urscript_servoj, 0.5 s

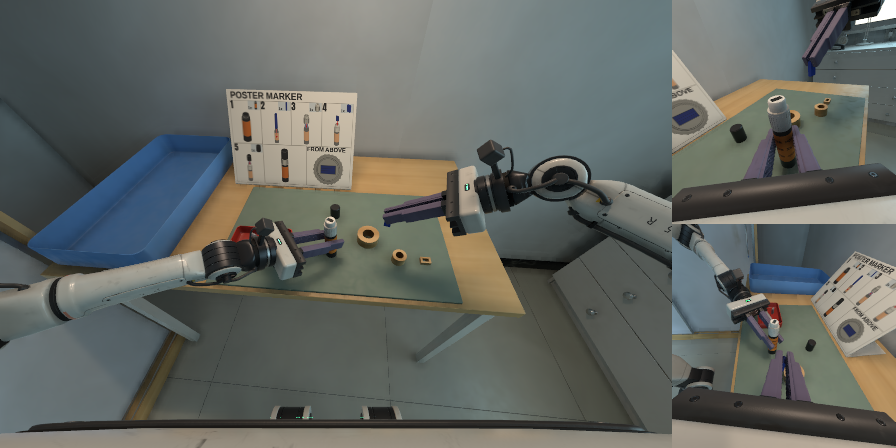R joints 57 64 -61 112 -74 47 -38, 479 -117 929, 27 77 -58, 95 -33 1, 7. L joints 50 48 -83 109 -140 9 19, 494 4 828, 48 -80 -37, -86 -51 0, 28. Torso joints 313. Base. Head 0 49. Camera 147 0 1279, 66 0 -75, 0 -100 0
servoj([0.9906, 1.1133, -1.0610, 1.9616, -1.2858, 0.8155, -0.6592]) # right
rq_move(242) # right
servoj([0.8810, 0.8453, -1.4446, 1.8977, -2.4469, 0.1613, 0.3320]) # left
rq_move(198) # left
set_torso([0.313])
set_base([0.000, 0.000, 0.0000])
set_head([0.0008, 0.8514])

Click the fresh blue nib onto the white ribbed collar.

servoj([1.1146, 0.8339, -1.1750, 2.1039, -1.9589, 0.8080, 0.1783]) # right
rq_move(255) # right
servoj([0.8823, 0.8439, -1.4503, 1.8940, -2.4439, 0.1646, 0.3322]) # left
rq_move(255) # left
set_base([0.000, 0.000, 0.0002])
